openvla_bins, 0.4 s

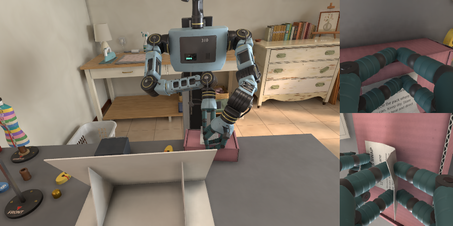R 169 72 865, -3 99 -11, 15 11 98, 0, tips 18 -9 129, 19 4 128, -19 6 128, -19 -7 128. L 159 129 797, -38 79 49, -92 -40 -8, 0, tips 19 7 130, 19 -6 131, -19 0 126, -19 11 131. Base. Camera 1332, -6 -88 -47

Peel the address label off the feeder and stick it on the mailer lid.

127 131 129 188 128 119 0 128 128 128 128 128 128 128 128 128 128 128 128 128 128 128 128 128 128 1 128 128 128 128 128 128 128 127 128 128 128 128 128 128 128
